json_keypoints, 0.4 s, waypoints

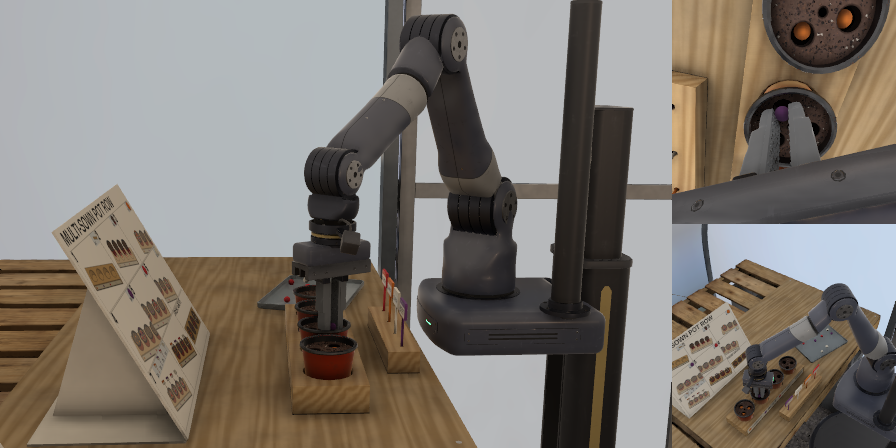R 389 370 87, 1 0 -100, 88 48 1, 12. Base. Camera 501 1541 447, -10 -98 -18, -100 10 2
{"arm": {"points": [388.2, 369.3, 207.4, 375.0, 362.1, 87.3, 402.7, 377.3, 87.5]}, "base": [0.0, 0.0, 0.000]}

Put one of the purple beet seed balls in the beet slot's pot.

{"arm": {"points": [388.4, 369.1, 207.8, 368.6, 358.0, 87.7, 409.3, 380.7, 87.9]}, "base": [0.0, -0.1, 0.000]}
